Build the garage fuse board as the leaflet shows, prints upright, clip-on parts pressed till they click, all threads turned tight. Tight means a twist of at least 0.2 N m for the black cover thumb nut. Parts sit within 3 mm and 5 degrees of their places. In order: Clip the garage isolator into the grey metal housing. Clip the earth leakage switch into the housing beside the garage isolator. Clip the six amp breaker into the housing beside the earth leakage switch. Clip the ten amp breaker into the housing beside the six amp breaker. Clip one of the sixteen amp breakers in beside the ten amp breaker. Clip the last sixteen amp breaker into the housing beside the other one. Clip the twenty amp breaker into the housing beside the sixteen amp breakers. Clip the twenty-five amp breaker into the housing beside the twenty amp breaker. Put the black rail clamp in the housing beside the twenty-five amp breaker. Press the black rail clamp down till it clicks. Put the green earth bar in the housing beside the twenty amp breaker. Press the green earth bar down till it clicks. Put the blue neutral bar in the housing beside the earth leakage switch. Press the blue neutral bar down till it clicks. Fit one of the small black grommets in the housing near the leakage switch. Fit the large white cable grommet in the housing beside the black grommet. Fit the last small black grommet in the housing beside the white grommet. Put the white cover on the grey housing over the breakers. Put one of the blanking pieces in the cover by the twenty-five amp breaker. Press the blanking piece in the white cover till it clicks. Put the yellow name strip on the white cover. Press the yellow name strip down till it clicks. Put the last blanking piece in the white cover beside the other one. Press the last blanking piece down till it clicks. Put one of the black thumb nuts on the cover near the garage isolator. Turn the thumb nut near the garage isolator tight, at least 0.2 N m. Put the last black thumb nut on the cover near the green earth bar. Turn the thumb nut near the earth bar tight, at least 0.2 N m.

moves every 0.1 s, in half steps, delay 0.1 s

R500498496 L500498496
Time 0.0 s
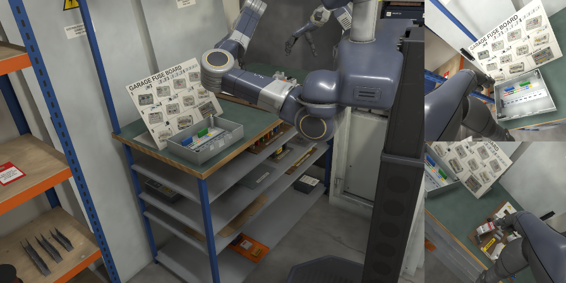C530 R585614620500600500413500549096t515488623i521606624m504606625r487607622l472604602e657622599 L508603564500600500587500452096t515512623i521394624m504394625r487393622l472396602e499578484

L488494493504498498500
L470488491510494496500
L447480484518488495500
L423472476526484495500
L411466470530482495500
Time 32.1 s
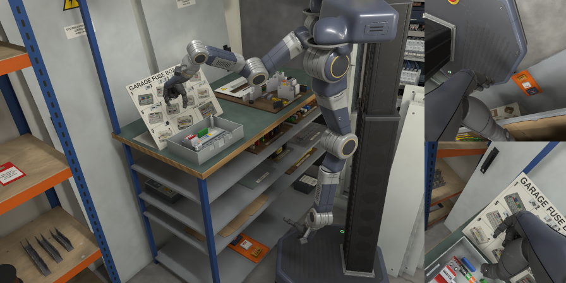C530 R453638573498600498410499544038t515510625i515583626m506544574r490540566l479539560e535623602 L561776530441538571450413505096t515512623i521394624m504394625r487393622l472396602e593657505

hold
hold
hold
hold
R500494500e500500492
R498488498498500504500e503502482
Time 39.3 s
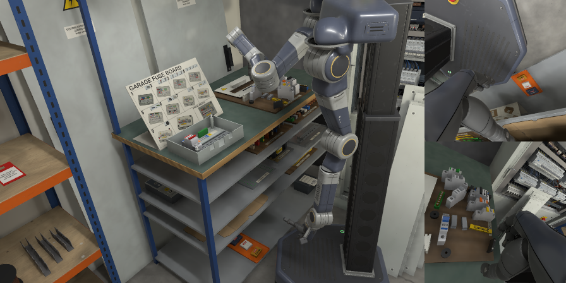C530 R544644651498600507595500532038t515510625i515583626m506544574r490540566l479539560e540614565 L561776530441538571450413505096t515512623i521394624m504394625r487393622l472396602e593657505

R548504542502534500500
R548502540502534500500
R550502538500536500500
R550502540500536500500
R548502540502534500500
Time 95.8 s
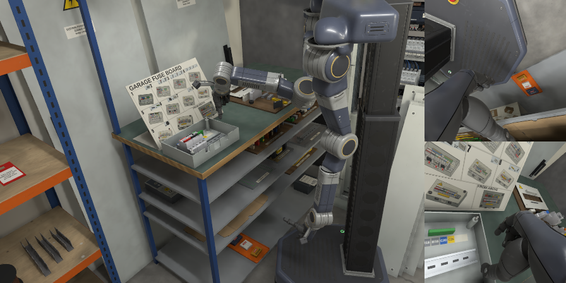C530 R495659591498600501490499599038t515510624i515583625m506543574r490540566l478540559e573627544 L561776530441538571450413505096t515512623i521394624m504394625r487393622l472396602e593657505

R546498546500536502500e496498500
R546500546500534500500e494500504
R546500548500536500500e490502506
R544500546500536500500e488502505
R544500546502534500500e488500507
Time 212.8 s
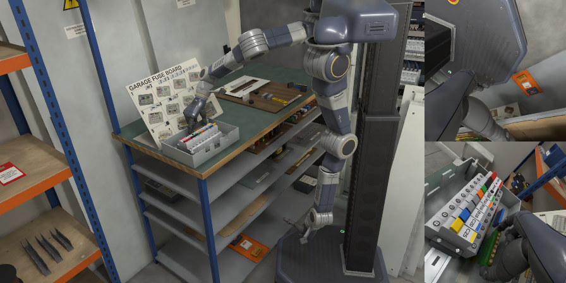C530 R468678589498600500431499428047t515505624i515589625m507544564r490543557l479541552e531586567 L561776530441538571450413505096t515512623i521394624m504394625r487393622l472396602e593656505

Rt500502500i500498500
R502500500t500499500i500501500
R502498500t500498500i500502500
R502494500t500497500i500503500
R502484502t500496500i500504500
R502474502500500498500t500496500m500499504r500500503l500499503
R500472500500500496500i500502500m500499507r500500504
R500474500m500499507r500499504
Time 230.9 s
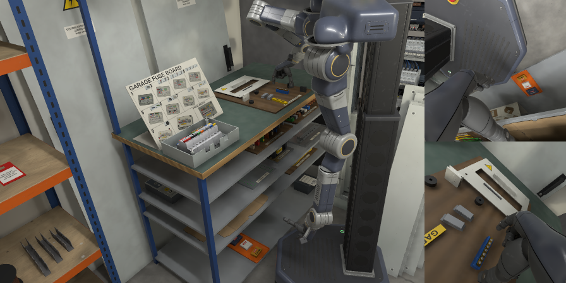C530 R577673690499600499422500563058t515497624i515597625m507544574r490540566l478539560e547576654 L561775531441538571451413505096t515512623i521394624m504394625r487393622l472396602e592656505

R502498496502514498500
hold
hold
hold
R502518500e496524500
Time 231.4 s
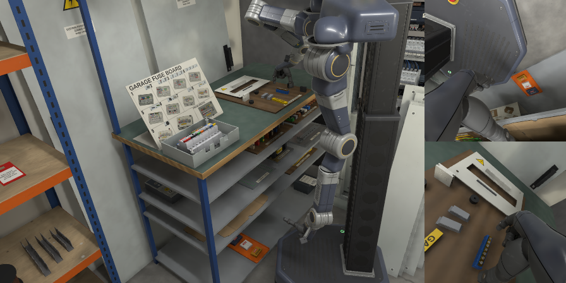C530 R577673689500600500428500570058t515497624i515597625m507544574r490540566l478539560e545575651 L561775531441538571451413505096t515512623i521394624m504394625r487393622l472396602e592656505

R502536500e496550500
R502540498500498502500e496548502
R500534498e504534504
R502520498
hold
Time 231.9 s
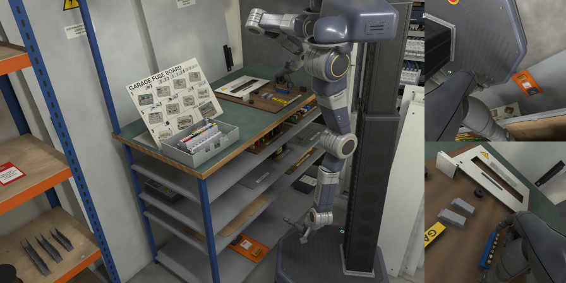C530 R577682690500600500428500569058t515497624i515597625m507544574r490540566l478539560e545585652 L561775531441538571450413505096t515512623i521394624m504394625r487393622l472396602e592656505

hold
hold
R500498498t500506500i500494500
hold
Rt500506500i500495500
Rt500506500i500494500
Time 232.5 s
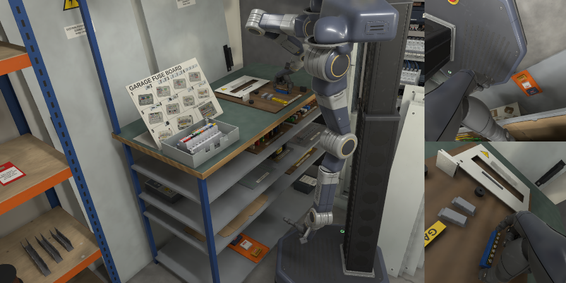C530 R577682690499600500428500569051t515502624i515592625m507544574r490540566l478539560e545585652 L561775531441538571450413505096t515512623i521394624m504394625r487393622l472396602e592656505

Rt500506500i500494500
Rt500501500i500499500
Rt500505500i500495500m500500499r500500499l501500499
Rt500508500i500492500m500500497r500500497l501500497
hold
R502494498t501510500i501491500m500500497r500500497l501500497
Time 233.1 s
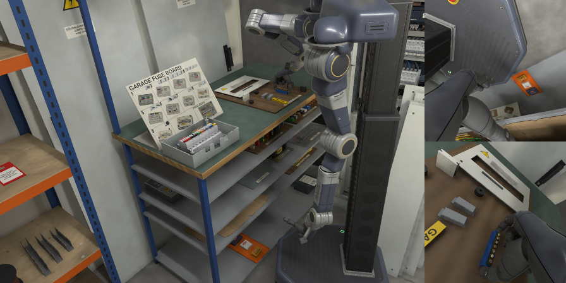C530 R577682690499600500428500569046t515505624i515588625m507544572r490540564l479539558e545585652 L561775531441538571450413505096t515512623i521394624m504394625r487393622l472396602e592656505

R502480498m500500497r500500497
R502460496m500500497r500500497l500500498
R498436496t500509500m500500497r500500497l500500498e489452485
R496416494500498500500e487436479
R481418477500492500500m500500497r500501498l500501498e480436465
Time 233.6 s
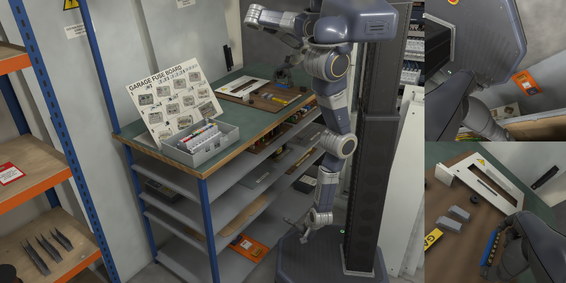C530 R577671690499600500428499569045t515505624i515588625m507544568r490540560l479539554e543579650 L561775531441538571451413505096t515512623i521394624m504394625r487393622l472396602e592656505

R456436454500484500500e470446447
R437460437500476500500e463460432
R427484429500472500500m500500499r500501499l500501499e463474428
R425496424500472500500t501509500e465480424
R423498424498472500500e472482421
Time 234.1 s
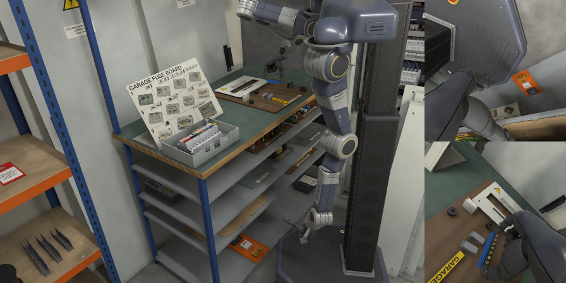C530 R559659673500600501414500551043t515507624i515587625m507544565r490541558l478541552e533564630 L561775531441538571450413505096t515512623i521394624m504394625r487393622l472396602e593657505

R423500424498472500500e474480415
R424500422500472500500e475496401
R426498422500472502500e477506395
R425498424500470502500e489496401
R423498424500472500500e499496398
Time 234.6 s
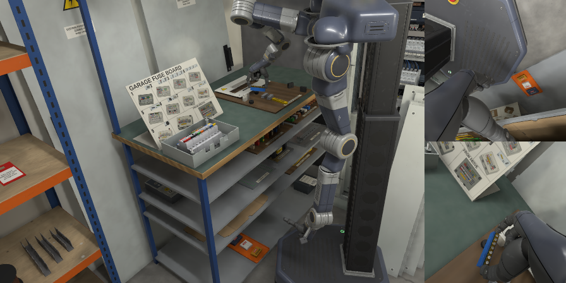C530 R540660654500600500404500529043t515507624i515587625m507544565r490541558l478541552e527563609 L561775531441538571450413505096t515512623i521394624m504394625r487393622l472396602e593656505

R423498424500472500500e505504394
R423500424500472502500e512496408
R423500426500472502500e518500417
R423498426500472500500e520510413
R425498424500472500500e523504427
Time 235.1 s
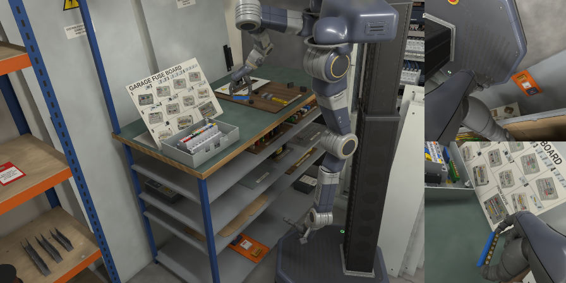C530 R517660633500600500400500501043t515507624i515587625m507544565r490541558l478541552e529562582 L561776530441538571450413505096t515512623i521394624m504394625r487393622l472396602e593657505

R423498424498472502500e522492449
R423498426498472502500e520492461
R425498426500470500500e518494467
R423498426500470500500e516512463
R423498426500472502500e514528461
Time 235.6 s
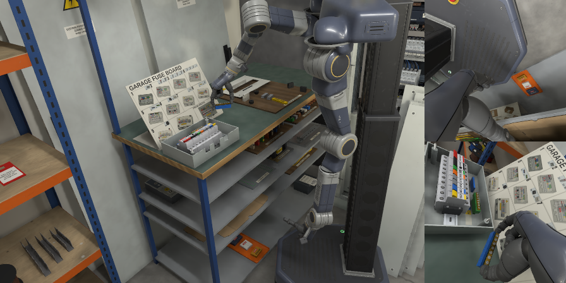C530 R495660613500600499404500474043t515507624i515587625m507544565r490541558l478541552e535562567 L561775530441538571450413505096t515512623i521394624m504394625r487393622l472396602e593656505

R425500424500472502500e509524472
R425498424500472502500e503516488
R423498426500472500500e498516496
R423498428500472500500e492522504
R425498428500472502500e490528506
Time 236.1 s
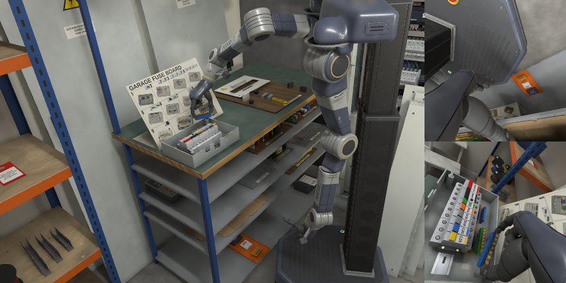C530 R473660592501600500414500448043t515507624i515587625m507544565r490541558l478541552e537567561 L561776530441538571450413505096t515512623i521394624m504394625r487393622l472396602e593657505

R427498429500474502500e485528513
R429498431500474502500
R439496441498478502500
R456498456498482502500
R475498473500490502500
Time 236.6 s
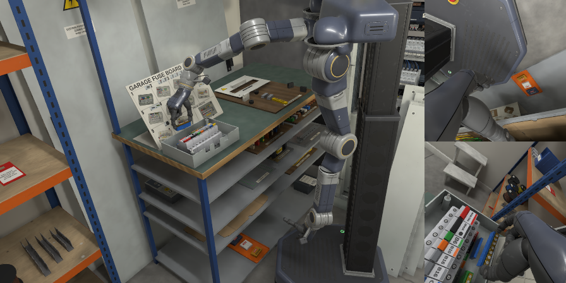C530 R453660573500600500430500428043t515507624i515587625m507544565r490541558l478541552e532578565 L561776530441538571450413505096t515512623i521394624m504394625r487393622l472396602e592656505

hold
R500496498
hold
hold
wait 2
R502500504
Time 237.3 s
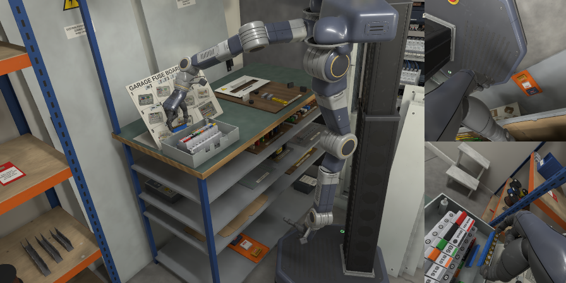C530 R452660571500600500431500428043t515507624i515587625m507544565r490541558l478541552e532578566 L561776530441538571450413505096t515512623i521394624m504394625r487393622l472396602e592656505

hold
hold
hold
R504514500506498496500
R504530498512498495500
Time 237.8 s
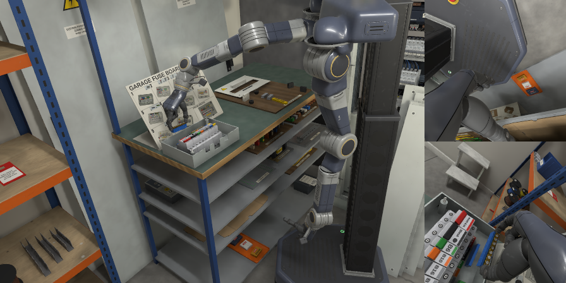C530 R451660572500600500431500428043t515507624i515587625m507544565r490541558l478541552e532579566 L561776530441538571450413505096t515512623i521394624m504394625r487393622l472396602e592656505

R504544500510500496500e496528506
R504548500
R502538502500500500500
R502526502
R502518502
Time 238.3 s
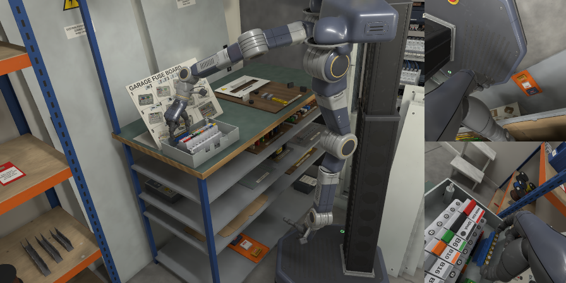C530 R452671572503600506432506427043t515507624i515587625m507544565r490541558l478541552e531587568 L561776530441538571450413505096t515512623i521394624m504394625r487393622l472396602e593656505

R502512498
R502512498
R504514500
R504508502
R502502502
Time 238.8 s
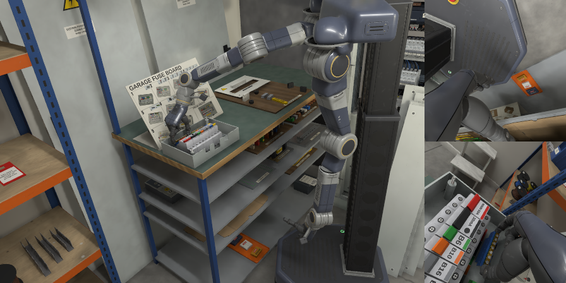C530 R452676572503600506432506427043t515507624i515587625m507544565r490541558l478541552e531589568 L561776530441538571450413505096t515512623i521394624m504394625r487393622l472396602e593656505

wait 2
R502500502t500506500i500493500r500501500
Rt500502500i500498500
R504498502t500499500i500501500r500499500
R504494502t500498500i500502500r500499500
R502482502494500504500t500496500i500503500
R502470504488502505500t500495500i500504500
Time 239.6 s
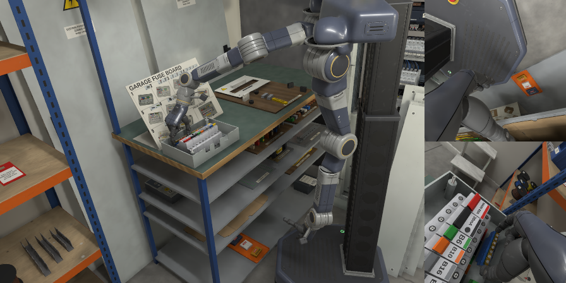C530 R452675572503600505432506427046t515506624i515590625m507544565r491541558l478541552e531589568 L561776530441538571450413505096t515512623i521394624m504394625r487393622l472396602e593656505

R504476502490502504500t500494500i500505500m500499504r500500503l500499503
Rm500500506r500500504
Rm500500506r500499503
Rm500500505r499500502l501498503
R502500502t500505500i500493500m499500504r499499505l501499505
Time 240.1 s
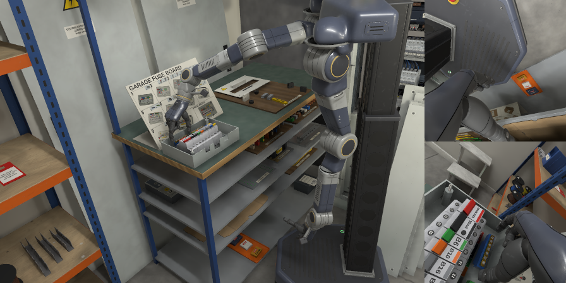C530 R452671572500600500431500428055t515499624i515595625m507544571r491540561l478540555e531586568 L561776530441538571450413505096t515512623i521394624m504394625r487393622l472396602e593656505

R502500502t500513500i500486500
R502502502t500513500i500486500m500500501r500500503
Rt500510500i500494500
R502502500t500504500i500496500
R502502500t500498500i500499500
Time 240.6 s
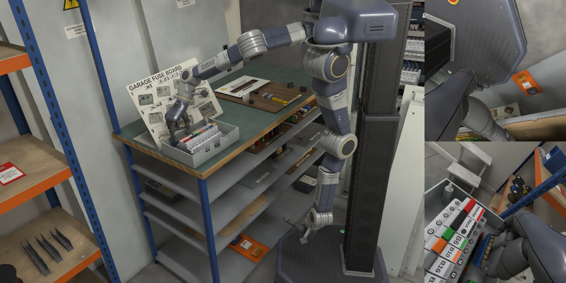C530 R452672572501600500431500428033t515513624i515580625m506544574r490540566l479539560e531586568 L561776530441538571450413505096t515512623i521394624m504394625r487393622l472396602e593656505

R502502500t500502500i500495500m500500499r500500499l500500499
R502502500t500502500i500499500m499500500r500500499l500501500
R504504500t500504500i500497500m500500499l500500499
R504512502t500501500i500501500m500500501r500500501l500500501e498502508
R504524502
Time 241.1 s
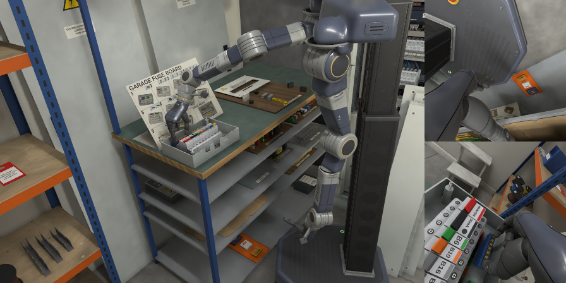C530 R452673572500600500431500428029t515516624i515577625m506544574r490540565l479539559e531587569 L561775530441538571451413505096t515512623i521394624m504394625r487393622l472396602e593656505

R504532502i500502501
R504542502i500503501
R504548504i500504501
R508552506
Ri500507502
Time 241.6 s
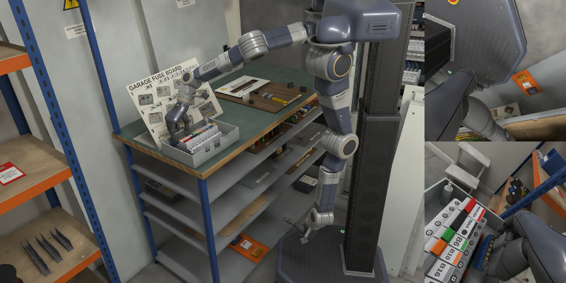C530 R451673571498600498431497428031t515513624i515575624m506543575r490540566l479539560e530588571 L561775530441537571451413505096t515512623i521394624m504394625r487393622l472396602e592656505

R506550506t500503501i500507502
R506538506t500504501i500508502
R508522506i500509502
R506504504i500509501
R504488502t500502500
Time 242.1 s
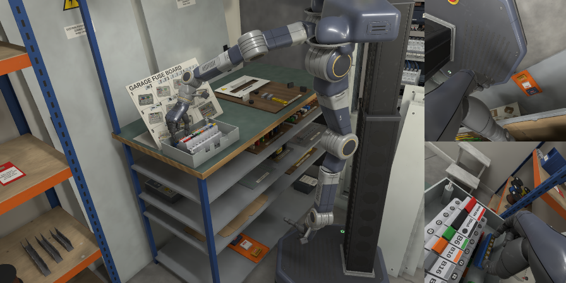C530 R452673572499600498431498428029t515516625i515577626m506543575r490540566l479539560e530588570 L561776530441537571451413505096t515512623i521394624m504394625r487393622l472396602e592657505

R502486500t500500499i499507500
Rt500498500i500497500
Rt500498500i500495500
Ri500495499
hold
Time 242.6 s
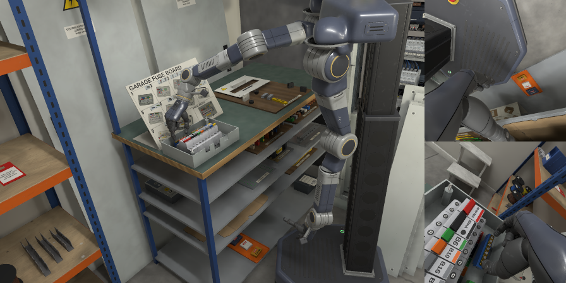C530 R452671572500600500431500428030t515516625i515579625m506544575r490540566l479539560e531586568 L561775530441538572451413505096t515512623i521394624m504394625r487393622l472396602e593656505

R502500500
R504492502t500508500i500492500e500488502
R508480502500502500500t500502500i500498500r500500499l500500499
R519472513500510502500t500506499i500494499m500500498r500500498l500500498
R541472530500522502500t500505500i500495500m500500499r500500499l501500500
R556478543500532500500t500504500i500496500m500500501r500500501
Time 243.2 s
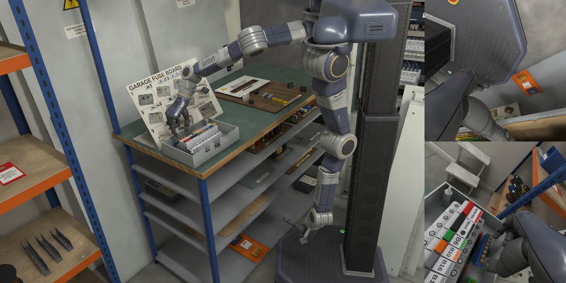C530 R455667574500600500427500432022t515521624i515573625m506544574r490540565l478539559e533579564 L561775530441538571450413505096t515512623i521394624m504394625r487393622l472396602e592656505

R564488547500534498500t500503500i500497500m500500501r500500501l500500501e523460469
R566496549500536498500i500499500e521464475
R568500549500536500500t500506499i500495499m500500498r500500498l500500498e519472479
R568500551500536500500t500501500i500500501m500501500r500501500l501500500e519480479
R568500551500536498500t500504499i500496499m500500499r500500499l500500499e517484483
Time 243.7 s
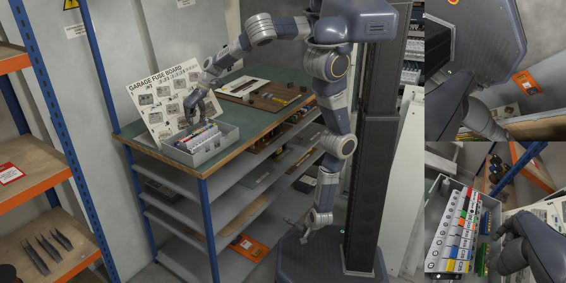C530 R470665586500600499410499457015t515526624i515569625m506543574r490540566l478539559e538571557 L561775530441538571451413505096t515512623i521394624m504394625r487393622l472396602e592656505

R566500549502536498500t500499500i500499500m500500501r500500501l500500501e517486483
R566500549502538500500t500502500i500497500e515488487
R566500549500538500500t500505499i500495499m500500498r500500498l500500498
R568500549500536500500t500498500i500501500m500500501r500500501l501500500e515512481
R566500549500536500500t500497501r500500501l500500501e517524473
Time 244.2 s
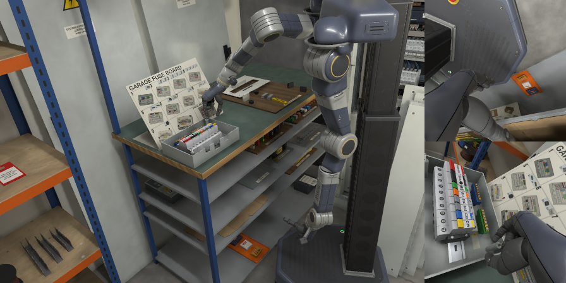C530 R490665601500600500400500495008t515531623i515564624m506543572r490540565l478539558e544568551 L561775530441538571450413505096t515512623i521394624m504394625r487393622l472396602e593657505

R566500549500536500500e511518484
R566500549500536498500e504504494
R566500549500536498500e502502496
R566500549500536500500e498504500
R566500549500536500500e496506502
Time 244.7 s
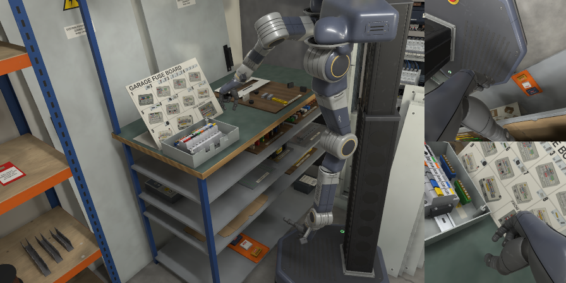C530 R507665613500600500404500526013t515527625i515567625m506543575r490540566l478539560e545570549 L561775530441538572450413505096t515512623i521394624m504394625r487393622l472396602e593656505

R566500551500538500500e492506508
R568500551500538500500e487506511
R566500549500536500500e485510513
R566500549500536498500e483510517
R566500549500536498500e479508521
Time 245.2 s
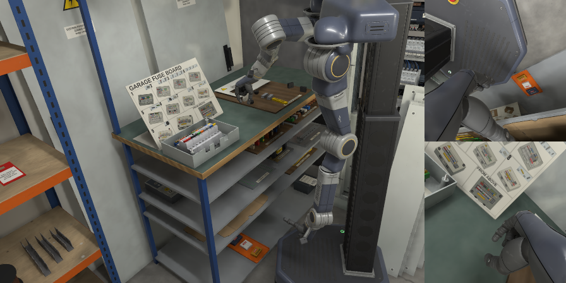C530 R525665627499600500419500559013t515527625i515567625m506543575r490540566l478539560e543573551 L561775530441538572450413505096t515512623i521394624m504394625r487393622l472396602e592656505

R566500549500536500500e475510527
R566500549500536500500e472512533
R566500549500536500500e470512539
R568500549500536500500e468514547
R568500549500536500500
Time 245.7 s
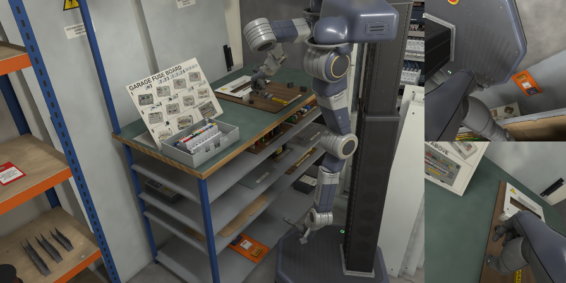C530 R545665642500600500447500585013t515527625i515567625m506543575r490540566l478539560e534577563 L561776530441538571450413505096t515512623i521394624m504394625r487393622l472396602e593657505

R566500549500538500500
R566500549502538498500
R566498549502536498500e475510569
R566498549500536500500e472502581
R566500549500536500500e478504585
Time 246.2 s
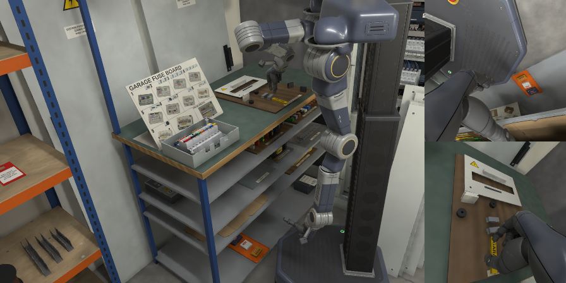C530 R561665654500600500477500597013t515527625i515567625m506543575r490540566l478539560e527580577 L561775530441538572450413505096t515512623i521394624m504394625r487393622l472396602e593656505

R566500549500536500500
R566498549500536500500
R566498547500536500500
R566500547500538500500e504488592
R566500547500538498500e510480591
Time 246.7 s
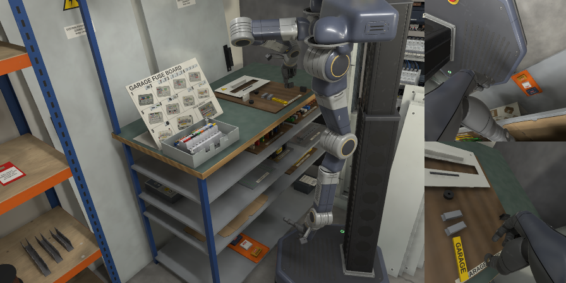C530 R579665668499600500512501599013t515527625i515567625m506543575r490540566l478539560e524581602 L561775530441538571451413505096t515512623i521394624m504394625r487393622l472396602e592656505

R566498549502536498500e518476591
R566498549502536500500e522474589
R564504547500536500500
R562512545500534500500
R549518532500526500500
